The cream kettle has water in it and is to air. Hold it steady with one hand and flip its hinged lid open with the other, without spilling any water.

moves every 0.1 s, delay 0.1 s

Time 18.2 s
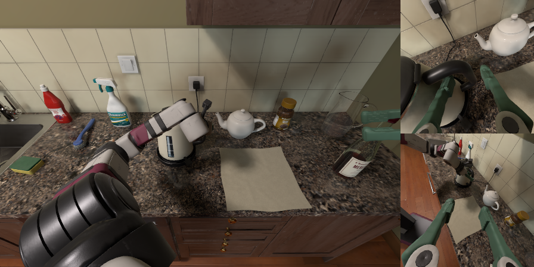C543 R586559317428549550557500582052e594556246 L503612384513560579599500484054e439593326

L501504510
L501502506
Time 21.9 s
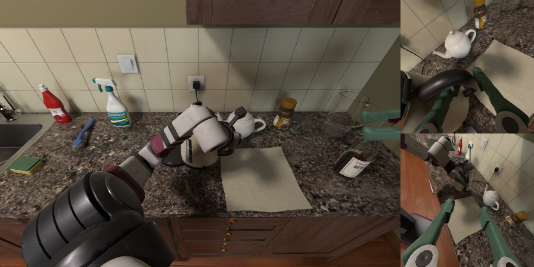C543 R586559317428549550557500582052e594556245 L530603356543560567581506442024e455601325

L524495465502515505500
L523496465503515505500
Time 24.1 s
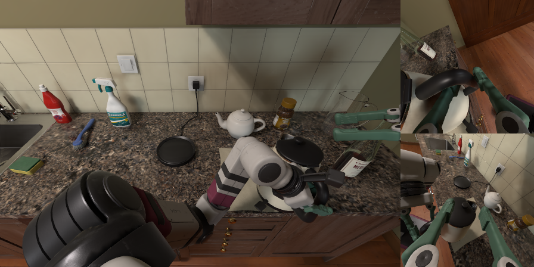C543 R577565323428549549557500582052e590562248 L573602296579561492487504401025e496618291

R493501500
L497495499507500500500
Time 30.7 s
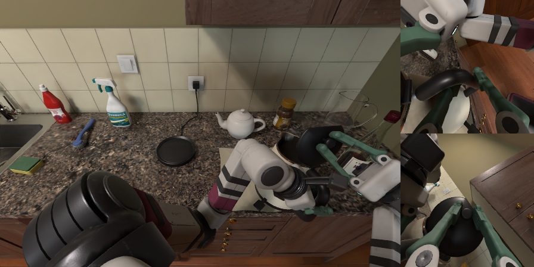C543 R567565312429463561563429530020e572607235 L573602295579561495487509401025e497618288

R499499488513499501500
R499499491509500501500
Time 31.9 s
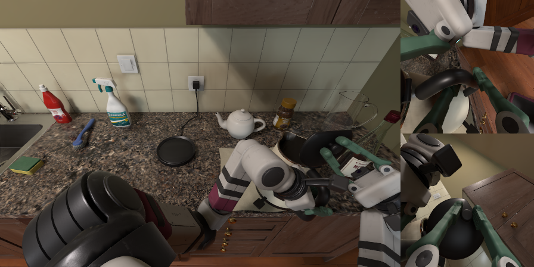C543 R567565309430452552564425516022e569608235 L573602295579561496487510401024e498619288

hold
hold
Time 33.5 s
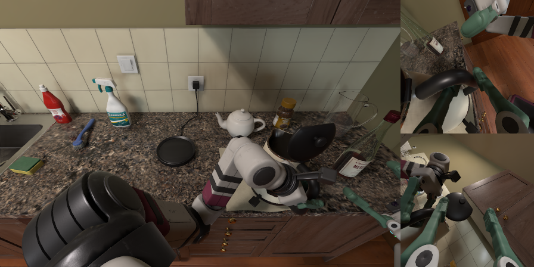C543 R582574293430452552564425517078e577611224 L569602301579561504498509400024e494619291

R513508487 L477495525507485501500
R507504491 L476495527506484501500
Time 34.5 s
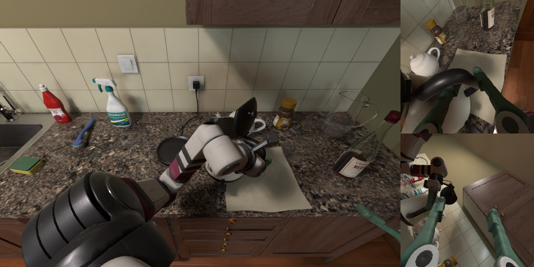C543 R588578288430452552564425517086e581609221 L546603334564559550555510417025e471615312

L471496533505484505500
L470496533505484505500
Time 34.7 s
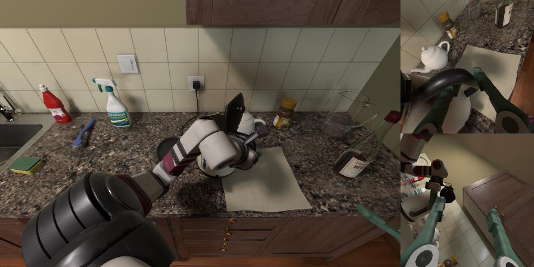C543 R588578288430452552564425517086e581609221 L541603342557559557565510425025e466611316

L470496533504484505500
L469496534504484505500
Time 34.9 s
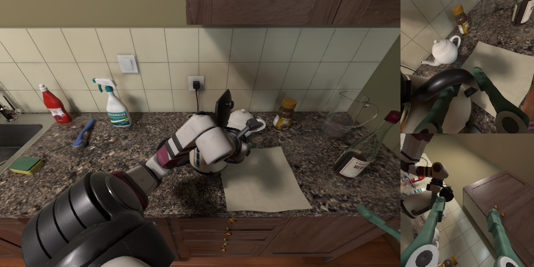C543 R588578288430452552564425517086e581609221 L535603350550558564574510433025e461608320

L468495534504484505500
L468495533503485506500
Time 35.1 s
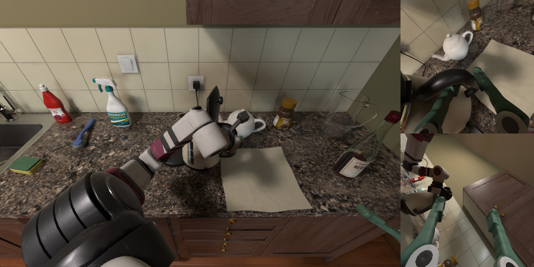C543 R588578288430452552564425517086e581609221 L528603358542558570581510443025e455603323

L468495532503485506500
L467495532503485506500
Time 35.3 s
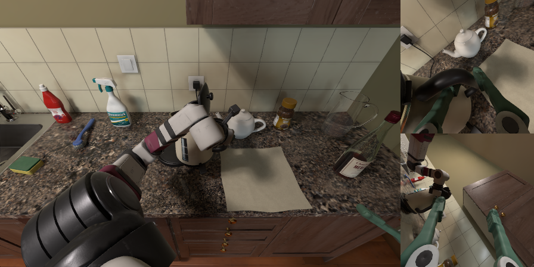C543 R588578288430452552564425517086e581609221 L522603366534558574587510452025e451599325

L468496531502485506500
L469497528502486506500
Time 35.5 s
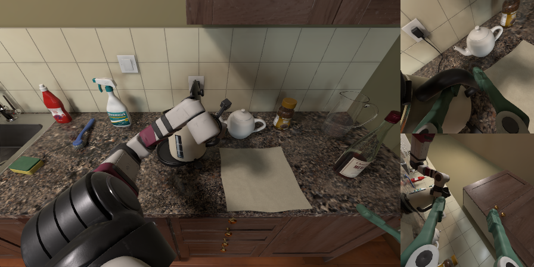C543 R588578288430452552564425517086e581609221 L515603375525558578592510463025e447595327

L473500523502488506500
L479503517501491506500
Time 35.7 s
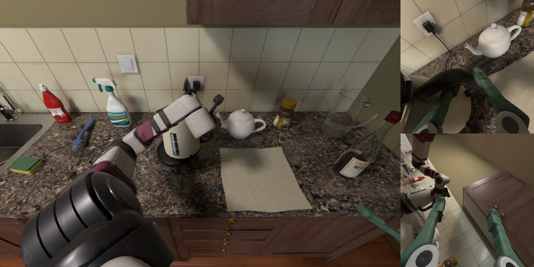C543 R588578288430452552564425517086e581609221 L509604382517557580596510473025e444592328

L485504510501494506500
L490503505501496507500
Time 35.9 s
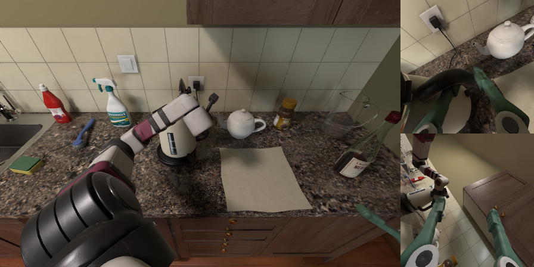C543 R588578288430452552564425517086e581609220 L505606386512558581597510479025e443591328

L495502500
L499501496
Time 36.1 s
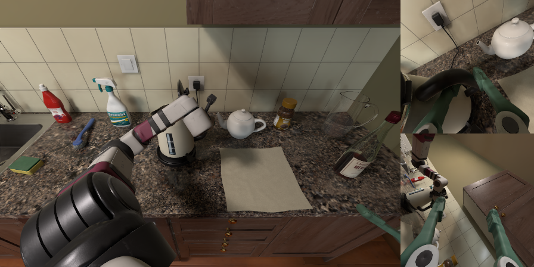C543 R588578288430452552564425517086e581609220 L504608388509557581598511481025e442592327

L500498495500500505500
L499496496498500507500
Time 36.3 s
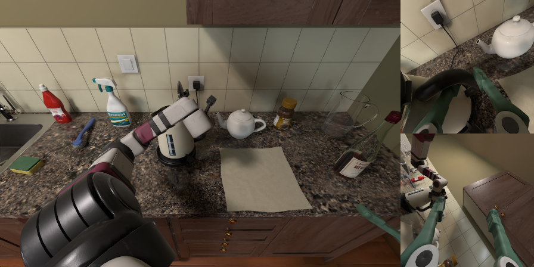C543 R588578288430452552564425517086e581609220 L504609387510557581598511481025e442593327

L499495496497500509500
L499494496
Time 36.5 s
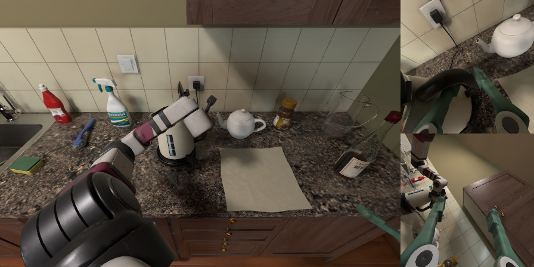C543 R588578288430452552564425517086e581609221 L504609388508559580597512481026e443593327

hold
L499494496499500506500
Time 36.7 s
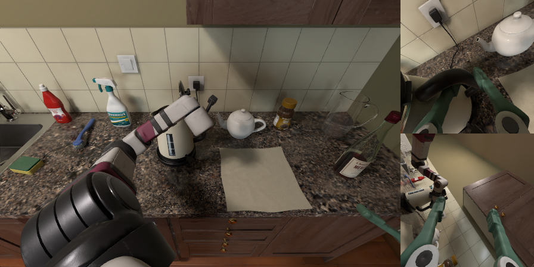C543 R588578288430452552564425517086e581609221 L504609388508560580597513481026e444593327

hold
R501500496 L499494496499500507500
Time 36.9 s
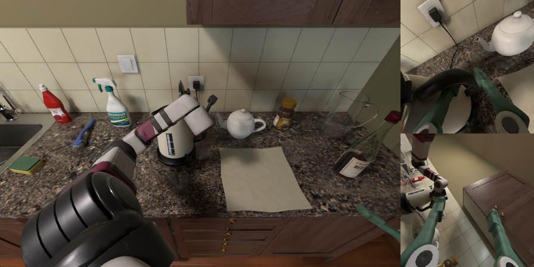C543 R588578288430452552564425517086e581609221 L504609388507561579597513481026e444592328

R502500495
hold
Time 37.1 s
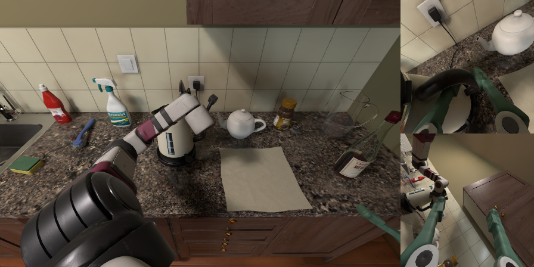C543 R589578288430452552564425517086e581609221 L504609388507562579597514481026e444592328

hold
hold
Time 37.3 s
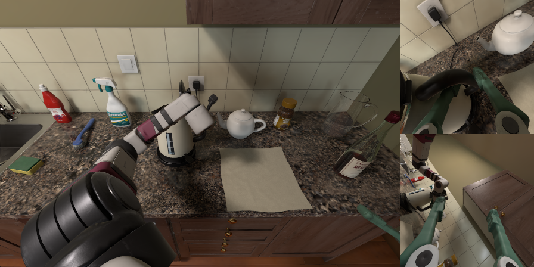C543 R589578288430452552564425517086e582609220 L504609388507562578597514481026e444592328

L498496495500500506500
L497498494500500507500
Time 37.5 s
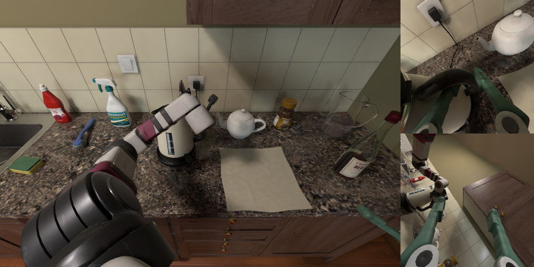C543 R589578288430452552564425517086e582609220 L504609387507562578597514481026e444592328

L497500494
L497502494500500507500
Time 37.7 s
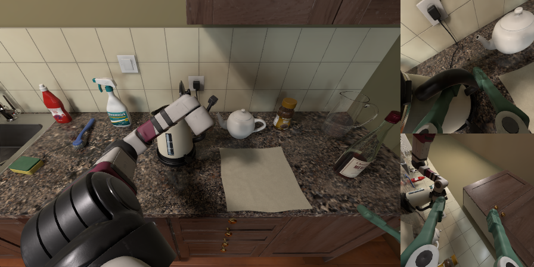C543 R589578288430452552564425517086e582609220 L503610387506562578597515481026e444593328

L498502495500500505500
L499501496500500503500
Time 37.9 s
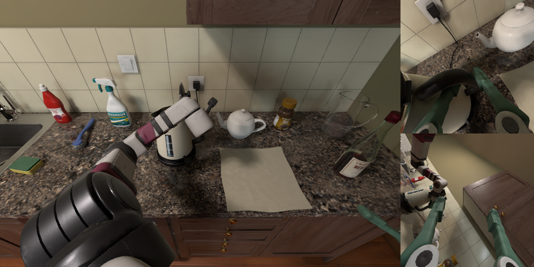C543 R589578288430452552564425517086e582609220 L503612387506562578597515481026e444594327

L499500496500500501500
L499499496500500500500
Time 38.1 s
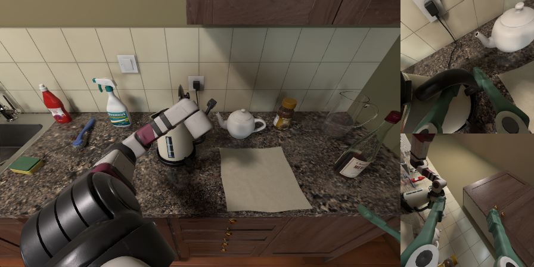C543 R589578288430452552564425517086e582609220 L503613387507562578597513481025e443594326

L500498497500501499500
L499498498500500499500
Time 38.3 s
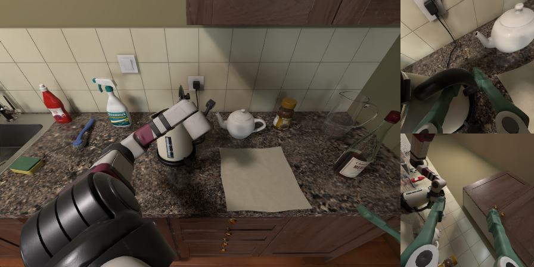C543 R589578288430452552564425517086e581609221 L503614387509562578598510481024e442594326

hold
hold
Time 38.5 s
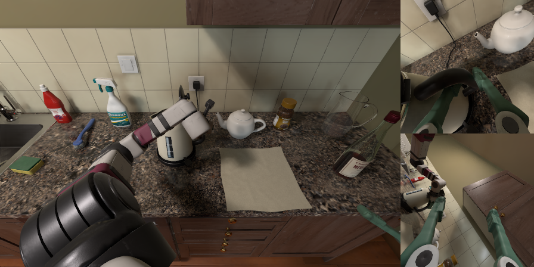C543 R589578288430452552564425517086e581609221 L503614387510561578598508481023e441594326

L499501499501500496531
hold
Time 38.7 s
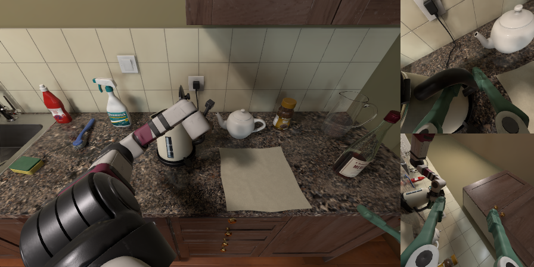C543 R589578288430452552564425517086e581609221 L503614387511561578598508481023e441594326

hold
L499500498
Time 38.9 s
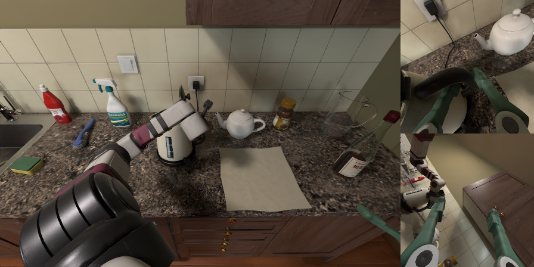C543 R589578288430452552564425517086e581609221 L503614388513560579598505480025e439593326

L500501499499500500500
hold
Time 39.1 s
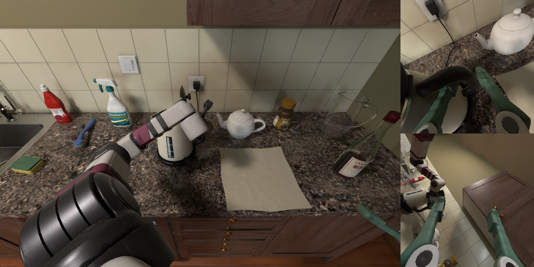C543 R589578288430452552564425517086e582610222 L503614387513560579598505480040e440594327

hold
hold
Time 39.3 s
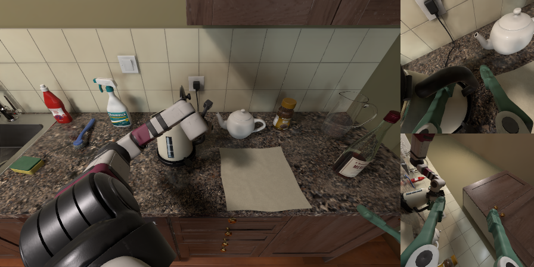C543 R589578288430452552564425517086e581609221 L503614387513561578598505480054e439593326

hold
L499499497
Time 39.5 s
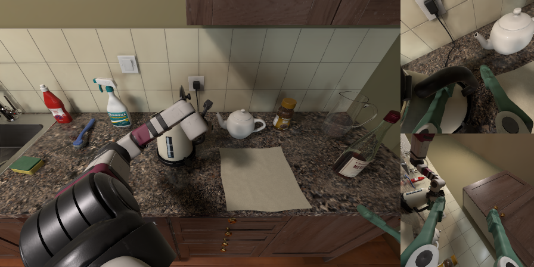C543 R589578288430452552564425517086e581609222 L503614387513561578598505480054e440593326

L499498494
L499496490
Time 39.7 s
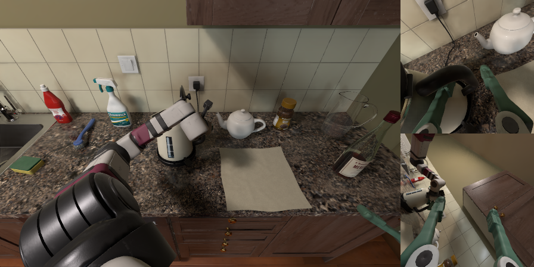C543 R589578288430452552564425517086e581609222 L503614386513561578598505480054e439593326

L499494485500500500514
L500491478
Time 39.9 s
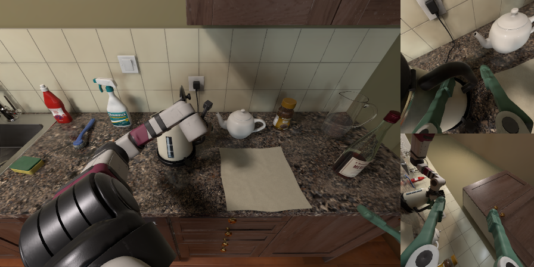C543 R589578288430452552564425517086e581609221 L503613384513561578598505480054e439593326

L503488473500500500527
L508486471
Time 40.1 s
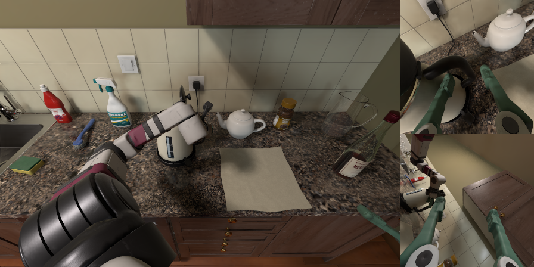C543 R589578288430452552564425517086e582609221 L503611378513561578598505480058e438592326

L513485470
L515486472
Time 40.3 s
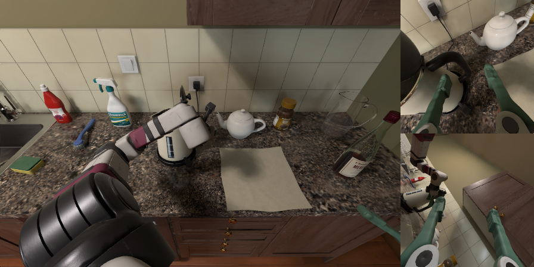C543 R589578288430452552564425517086e582609222 L505608372513561579598505480074e439593327

L514487476
L509490483
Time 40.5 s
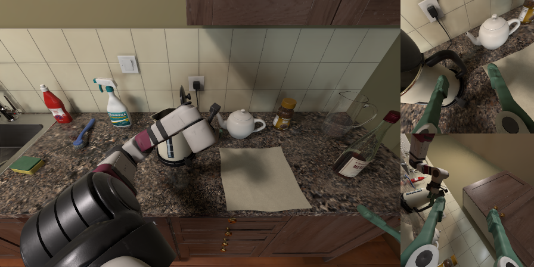C543 R589578288430451552564425517086e581609222 L508604366513561578598505480081e444595327

L505493490499500500500
L502497495
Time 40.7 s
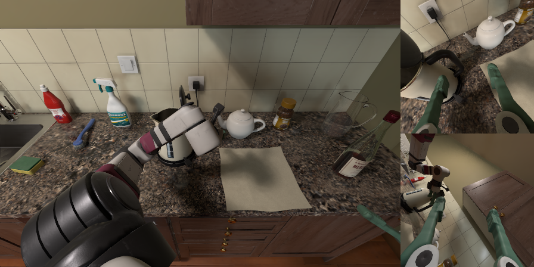C543 R589578288430451552564425517086e581609222 L509603362513561578598505480081e448597327

hold
hold
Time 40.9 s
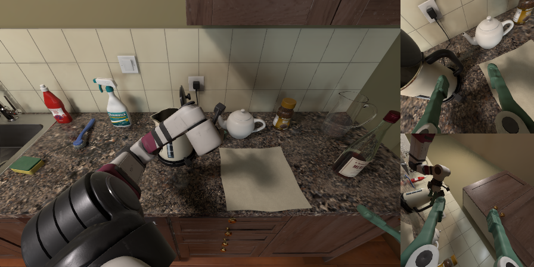C543 R589578288430452552564425517086e581609222 L510602362513561578598505480081e450597328

hold
hold
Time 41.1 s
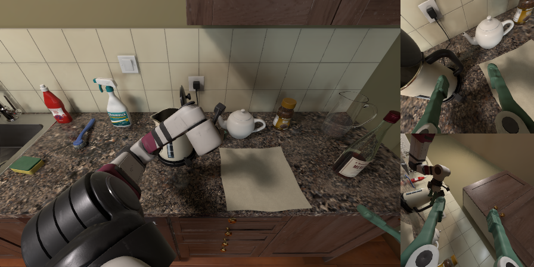C543 R589578288430452552564425517086e582609221 L510602362513561578598505480081e450597327

hold
hold
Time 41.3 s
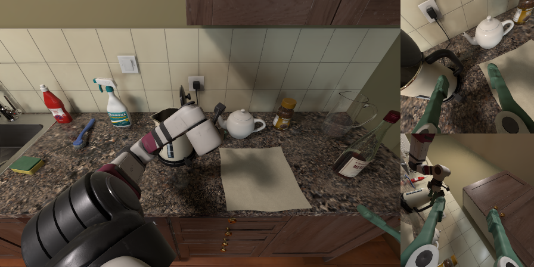C543 R589578288430452552564425517086e581609222 L510602362513561578598505480081e450597327

hold
hold
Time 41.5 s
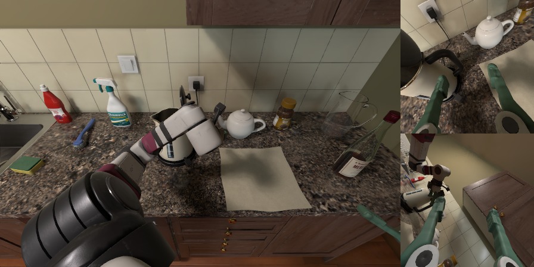C543 R589578288430452552564425517086e581609222 L510602362513561578598505480081e450597327

hold
hold
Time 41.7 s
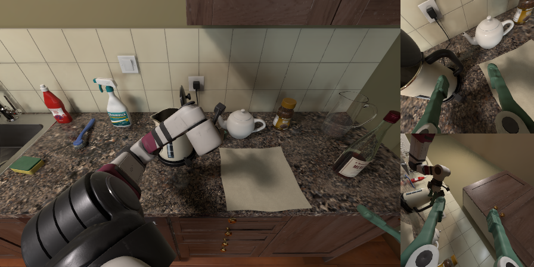C543 R589578288430452552564425517086e581609222 L510602362513561578598505480081e450597327

done
